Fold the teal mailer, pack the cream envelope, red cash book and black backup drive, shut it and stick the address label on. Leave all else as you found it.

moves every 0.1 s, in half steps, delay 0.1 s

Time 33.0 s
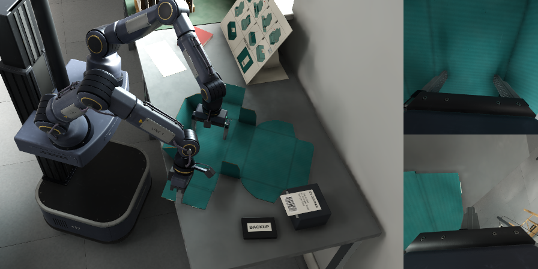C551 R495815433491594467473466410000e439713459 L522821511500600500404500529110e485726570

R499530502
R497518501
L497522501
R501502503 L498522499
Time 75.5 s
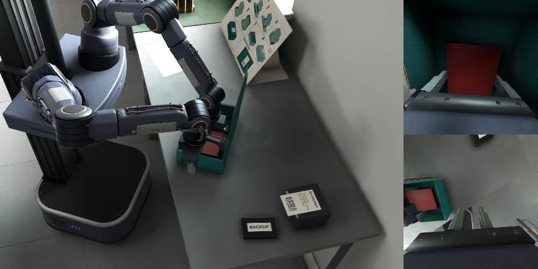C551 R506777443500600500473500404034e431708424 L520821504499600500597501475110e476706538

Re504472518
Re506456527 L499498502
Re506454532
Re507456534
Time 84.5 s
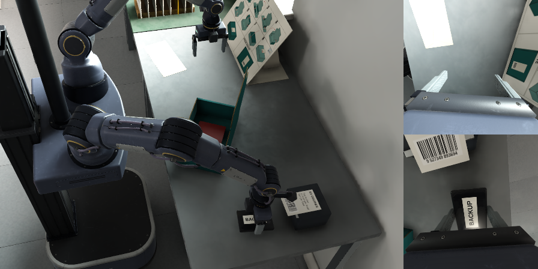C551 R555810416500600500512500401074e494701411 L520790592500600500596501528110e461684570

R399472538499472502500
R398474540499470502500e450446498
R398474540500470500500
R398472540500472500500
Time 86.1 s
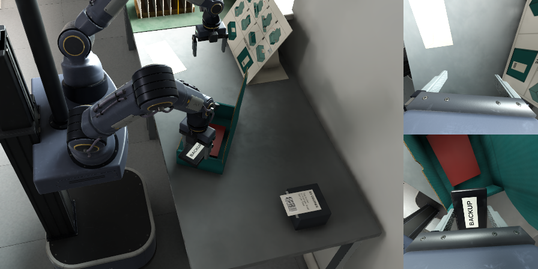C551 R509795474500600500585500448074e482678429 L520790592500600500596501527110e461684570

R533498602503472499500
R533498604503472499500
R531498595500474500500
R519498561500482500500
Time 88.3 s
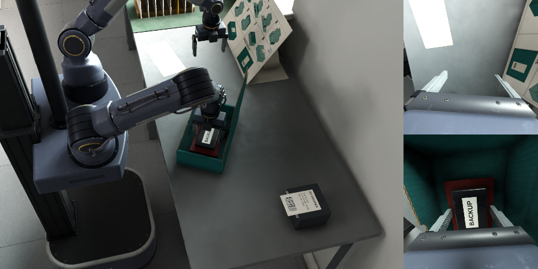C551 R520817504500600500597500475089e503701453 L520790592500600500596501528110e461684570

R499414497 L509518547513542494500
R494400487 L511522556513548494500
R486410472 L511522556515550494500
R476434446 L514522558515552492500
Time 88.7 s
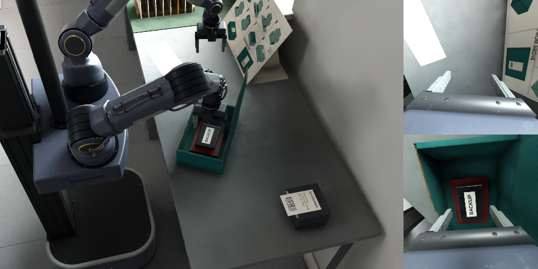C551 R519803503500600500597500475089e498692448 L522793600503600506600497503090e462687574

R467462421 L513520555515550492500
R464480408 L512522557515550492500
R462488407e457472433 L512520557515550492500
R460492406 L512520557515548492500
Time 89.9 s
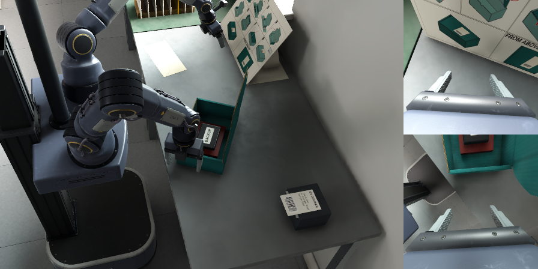C551 R498790452501600500597500475089e463670416 L531808636532593518549500413090e456703600

hold
hold
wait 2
R499500497 L499498497
hold
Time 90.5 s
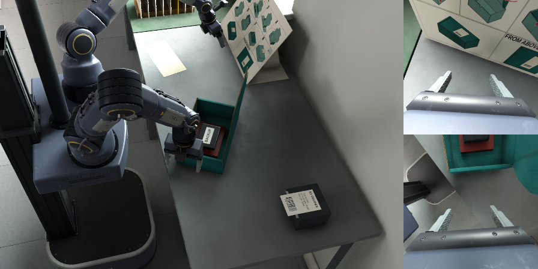C551 R498790451500600500597500475089e463670416 L531808636533593518549500413090e456704600

hold
hold
B497500500
B487500500
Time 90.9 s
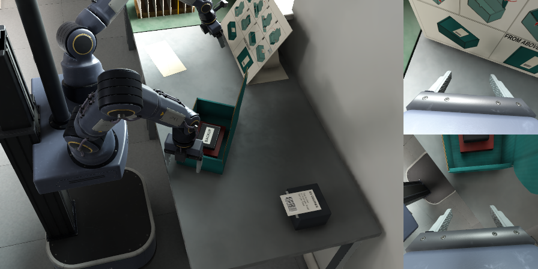C551 R498790451500600500597500475089e463670416 L531808635533593518549500413090e456703599

L496496499 B474500500
B460500500
R494496498 B451500501
B444500501
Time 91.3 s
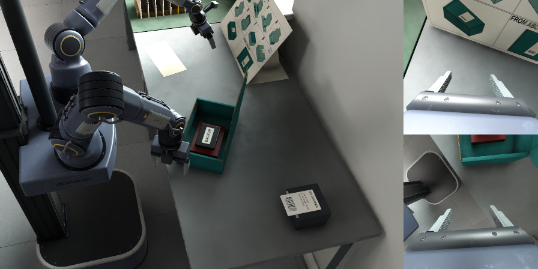C551 R485790448500600500597500475089e452670413 L518807632533593518549500413090e446703597

B441500500
B439500500
B442500500
B448500500
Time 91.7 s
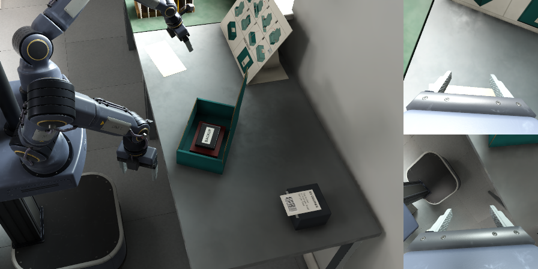C551 R460790441500600500597500476089e428670407 L493807626533593518549500413090e422703591

B458500500
B471500500
B484500500
hold
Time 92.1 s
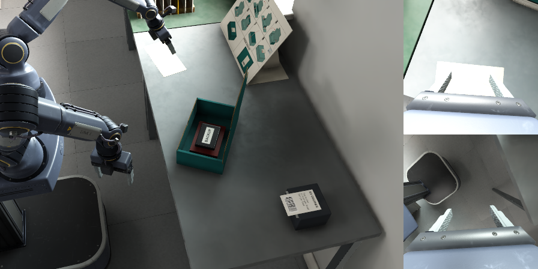C551 R444789437500600500597500476089e411670402 L477807621533593518549500413090e404704586

hold
hold
hold
hold
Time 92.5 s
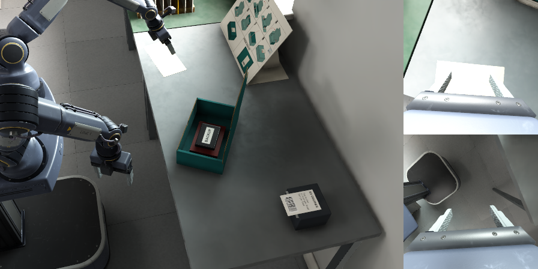C551 R445790437500600500597500476089e409670402 L477808622532593518549500413090e403704585

hold
hold
L504522501
L508546501500502500500
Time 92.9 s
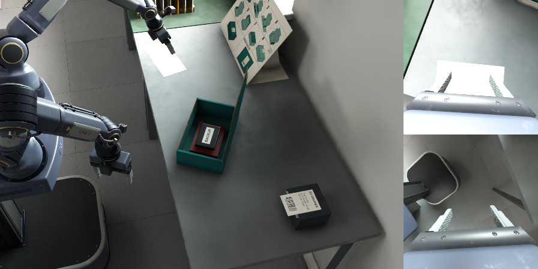C551 R444790437500600500597500476089e409670402 L477808622533593518549500413090e402703585

L508558501
L504552501
L500538500
L494522498503502499500
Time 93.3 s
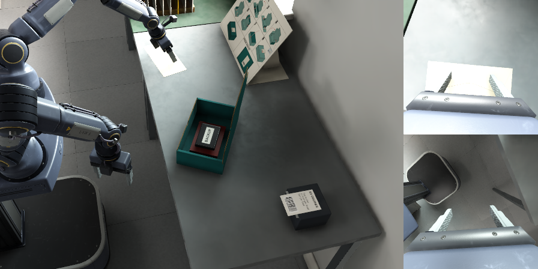C551 R445790437500600500597500476089e409670402 L479820622532593517548500412090e406712587

L475510494503508499500
L449508489499512502500
L432508488499516504500
L432508488499516502500
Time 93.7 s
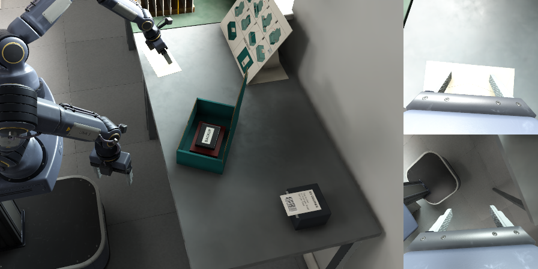C551 R444790437500600500597500476089e409670402 L473821621535592516542500409090e404711589

L433508486499516502500
L433510486499516502500
L433510486499516502500
L435510487499516504500
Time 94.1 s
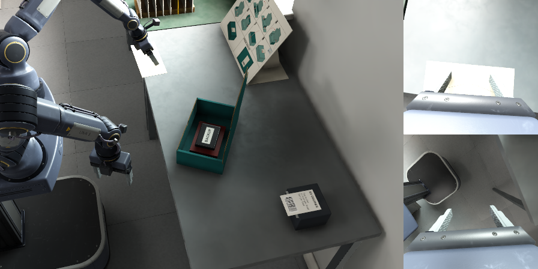C551 R444790437500600500597500475089e409670402 L460821618537592512531500405090e394705593

L456510492
hold
hold
hold
L501508498
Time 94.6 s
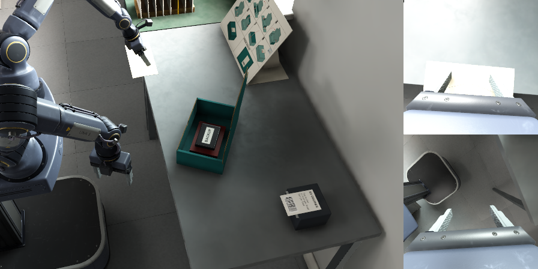C551 R444790437500600500597500475089e409670402 L454821617537592510526500404090e388703596

L506508500
L514508503
L516508503
L510508501
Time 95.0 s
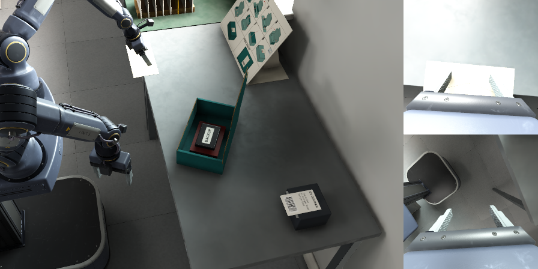C551 R444790437500600500597500476089e409670402 L455821618536593510526500404090e389704596

L503500499
L499460497
L495420496499498497490
L483428494494486487460
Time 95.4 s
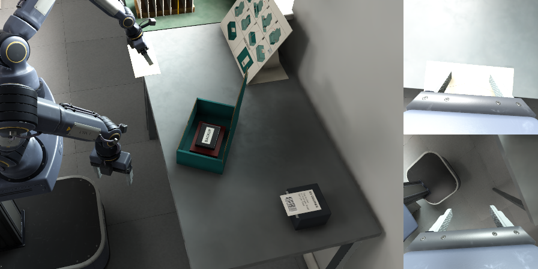C551 R445790437500600500597500476089e409670402 L457818618536593510526500404090e389702595

L471462492486470478460
L467484491481464475460
L469488492479464474460
L469490492479464474467
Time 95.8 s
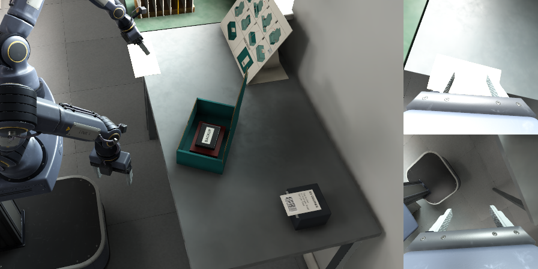C551 R444790437500600500597500475089e409670402 L452808617546588509542487410069e378695596

L470492490477464473500
L472494490477464475500
L472496490477466475500
L472496490475466475500
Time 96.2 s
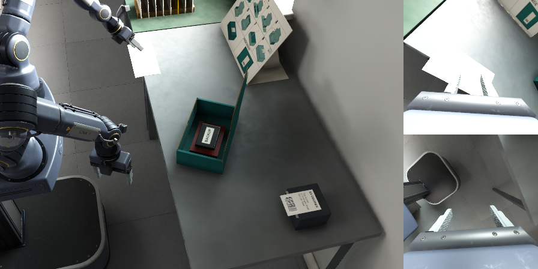C551 R444790437500600500597500475089e409670402 L445806615560580510560463429039e364697602

L471496492475466475500
L473498491475468475500
L473498491472468476500
L475500492472468476500
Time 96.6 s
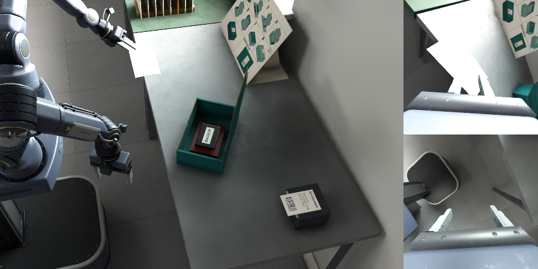C551 R444790437500600500597500475089e409670402 L440806613571570512567440456036e346706608

L475502492472468476500
L475502492472470476500
L475502492471470473500
L477502492471468473500
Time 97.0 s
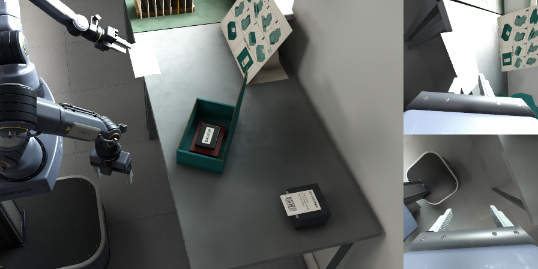C551 R444790437500600500597500476089e409670402 L434806612579560517562422486036e329720610

L479502495472470476500
L487500496484484486500
hold
hold
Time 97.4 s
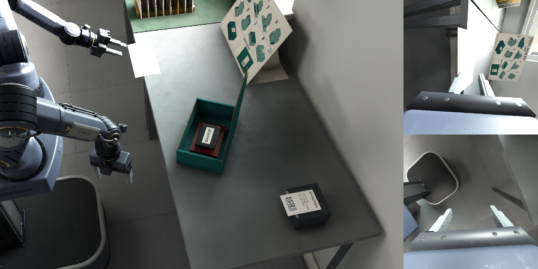C551 R444790437500600500597500476089e409670402 L430806611584550522549414513036e316735608

L499500497500500500500
L501504498
L504522501
L509542503
